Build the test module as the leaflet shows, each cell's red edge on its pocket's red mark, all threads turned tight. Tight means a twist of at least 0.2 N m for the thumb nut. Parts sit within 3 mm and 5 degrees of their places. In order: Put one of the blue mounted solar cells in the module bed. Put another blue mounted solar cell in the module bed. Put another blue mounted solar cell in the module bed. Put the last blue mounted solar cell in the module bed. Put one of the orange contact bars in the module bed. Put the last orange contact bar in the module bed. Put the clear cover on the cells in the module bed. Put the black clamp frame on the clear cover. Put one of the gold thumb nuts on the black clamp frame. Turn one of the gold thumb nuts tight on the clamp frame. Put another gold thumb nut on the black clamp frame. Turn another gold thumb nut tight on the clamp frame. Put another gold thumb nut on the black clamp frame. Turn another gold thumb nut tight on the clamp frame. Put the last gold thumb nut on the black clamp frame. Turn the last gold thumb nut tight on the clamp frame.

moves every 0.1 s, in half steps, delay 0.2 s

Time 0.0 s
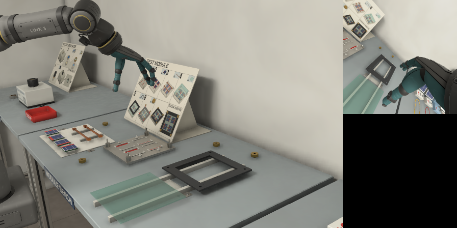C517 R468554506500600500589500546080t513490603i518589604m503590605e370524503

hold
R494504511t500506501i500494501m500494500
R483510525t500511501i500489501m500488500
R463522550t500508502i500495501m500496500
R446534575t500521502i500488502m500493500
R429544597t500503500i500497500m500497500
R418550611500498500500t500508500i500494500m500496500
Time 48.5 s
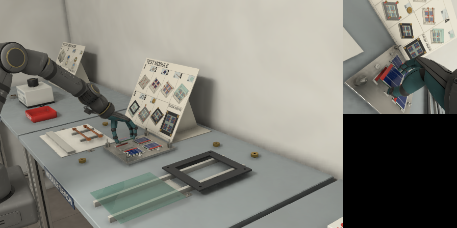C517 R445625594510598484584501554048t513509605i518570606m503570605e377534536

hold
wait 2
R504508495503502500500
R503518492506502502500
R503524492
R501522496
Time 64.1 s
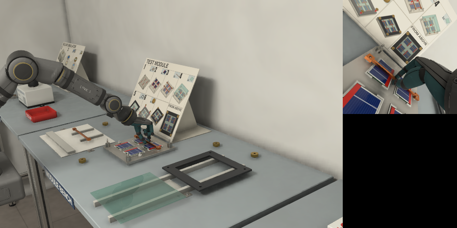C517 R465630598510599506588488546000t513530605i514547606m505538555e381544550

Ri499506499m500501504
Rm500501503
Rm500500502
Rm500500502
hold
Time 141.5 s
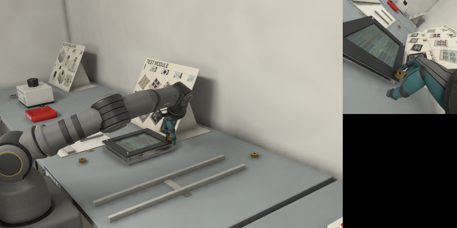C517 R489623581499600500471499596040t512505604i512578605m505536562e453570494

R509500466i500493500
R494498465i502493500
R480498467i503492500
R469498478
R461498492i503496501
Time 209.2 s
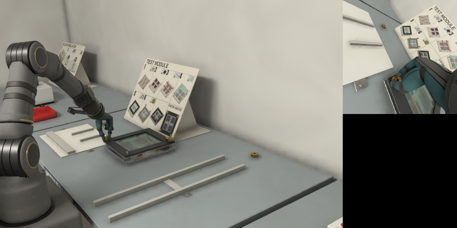C517 R428624602500600500552500586008t516525604i513554605m505538552e398533515

Rt491498505i501494498
Rt487474514i496520510m500499502
Rt487478513i497513507m500498510
Rt489489507i499503502m500499507
Rt492503499i502489494m500500502
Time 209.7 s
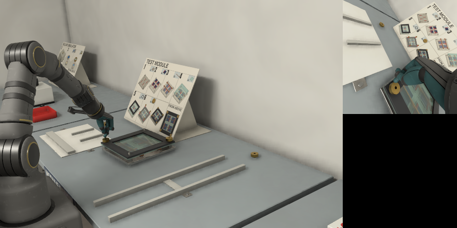C517 R428624601500600500555500584000t525551593i516533598m505538553e397533515

Rt492497501i500497498m500500497
R501496498t491488504i498506503
R501488498t491483506i496514506m500500505
R501480498t491483506m500500505
R501474498t492485505
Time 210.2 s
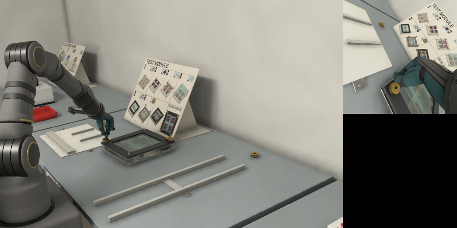C517 R428624601500600500555500584000t523545598i515536601m505537557e397533515

R501474498t495493502
Rm500500501
Ri499500499
Rt499500500
Ri500500499
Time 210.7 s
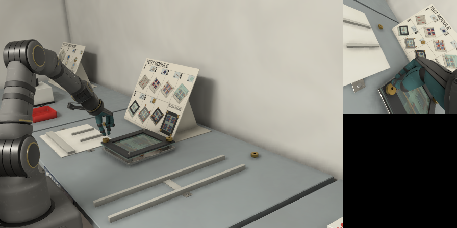C517 R428620601500600500555500584002t515529603i513550607m505536562e398532513

hold
Rt499498501i499502500
R501500498500486500500t499493501i499508500
R501500498500464500500t499487500i499513500
R504502498499446502500t500484500i499517500
R504500498500434500500t500482500i500518500
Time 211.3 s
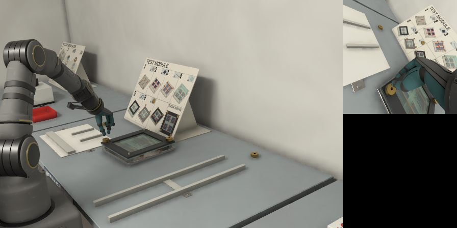C517 R428620601500600500553500585005t513527604i513552606m505536563e398532513

R504500498502430501500
R503498500502428501500
R503496500502428501500
R503494500502430501500
R503494500503444502500
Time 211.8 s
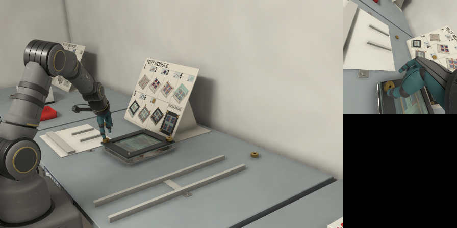C517 R428621601501600499519501598035t513507605i512573606m505536563e414533509

hold
hold
hold
hold
hold
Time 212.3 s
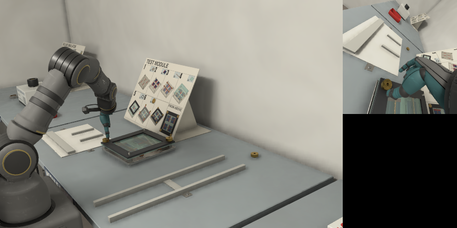C517 R429620601500600500480500598038t513505604i512574606m505536563e428540505

hold
R499500489
R496502479
R495506471
R494510472
R498518480
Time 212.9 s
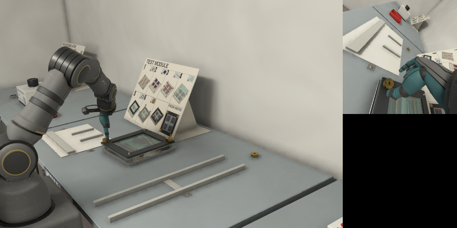C517 R428620600500600500480500598038t513505604i512574606m505536563e429539504

R499524489
R501520496
hold
hold
hold
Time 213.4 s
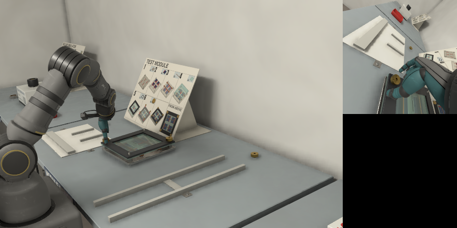C517 R427624596500600500480500598038t513505604i512574606m505536563e429539503

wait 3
R501498498500486500500t500506500i500496500
R501498498500474500500t500512500i500491500
R501498498500464500500t500512500i500490500
R501496498500464500500t500511500i500490500
R501496498500474500500t500509500i500488500
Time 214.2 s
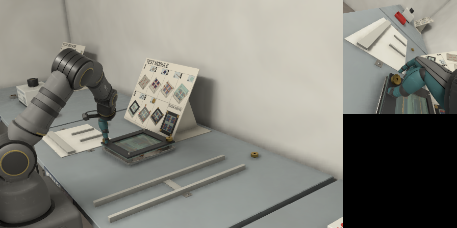C517 R427624596500600500472500596028t513512605i512568606m505536563e431540503

Rt500509500i501486500
Rt500510500i500493500
Rt500502499i501494498
Rt501516494i503480492m500500498
Rt503529486i506467483m500500497
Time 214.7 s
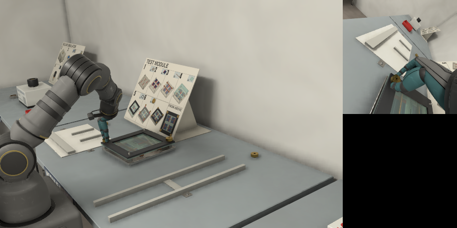C517 R427624596500600500458500591011t513523605i512557606m505536563e436544502

Rt505536481i508462477
Ri508463478m500500497
R501498498t504536481i508462477m500500497
hold
Rm500500497
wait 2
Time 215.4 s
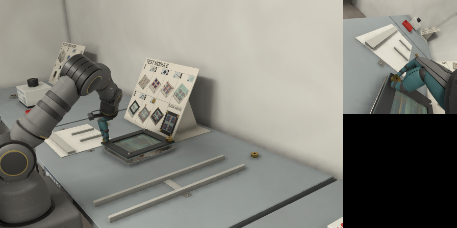C517 R427624596500600500458500591009t513524604i513555605m505537558e436544502

Rm500500498
R501498498500506500500
R501498498500516500500
R501498498500528500500m500501498
R501500498500536500500
R501500498500540500500
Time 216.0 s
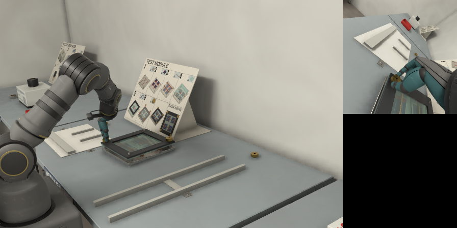C517 R427624596500600500461500592009t513524604i513555605m505537554e435544502

R501498498500540500500
R503498500500530500500
Rt510535481
hold
hold
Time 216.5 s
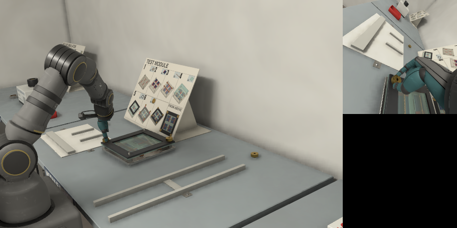C517 R427624596500600500485500599009t508525603i514555605m505538553e427537503

hold
Rt512536481i507463478
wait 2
Rt507520493i503479492
Rt499500500i500499500
Rt499499500i499501500
Rt499498500i497502500
Rt500499499i499501499
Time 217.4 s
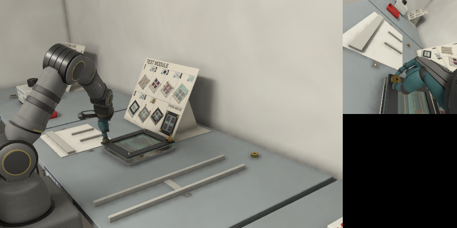C517 R427624596500600500488500599009t509524604i517554606m505538553e426537504

Rt500498499i499502499
Rt502492500i499508499m500499504
Rt503491501i498512500m500500505
Rt504493501i499508500m500500505
Ri499502500m500500505
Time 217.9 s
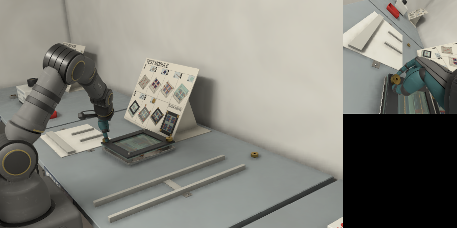C517 R427624596500600500488500599016t508520603i514560605m505537553e426537504

Ri500498500m500500504
Rm500500504
Rt501500500
hold
hold
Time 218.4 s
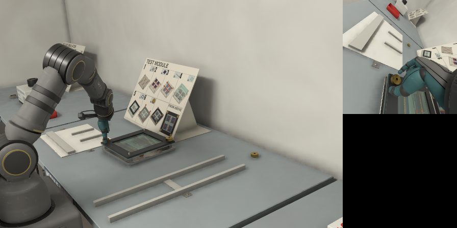C517 R427624596500600500488500599026t512513604i513566605m505537561e426537504

R501478498
R508458496500504503500
R544452483501520508500
R587462470500542516500
R627478458501560521500
R649492449503570525500
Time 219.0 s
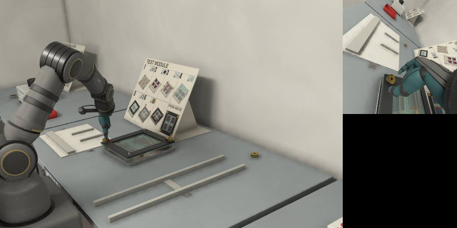C517 R431619595498600500493500600026t513513604i513566605m505537562e425535501

R660502445507574526500
R663506442510576526500
R663508442511578524500
R661508441514578524500
R661508441517578521500
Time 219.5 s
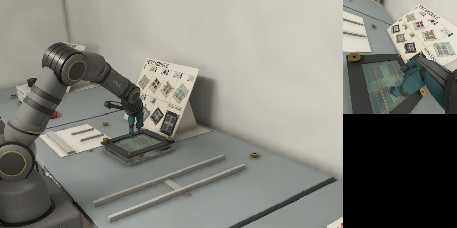C517 R460617585482598509541499591026t513513604i513566605m505537562e428535495

R662508439518578519500
R659508439522578517500
R658508441523578516500
R658508441524578511500
R657508440525578510500
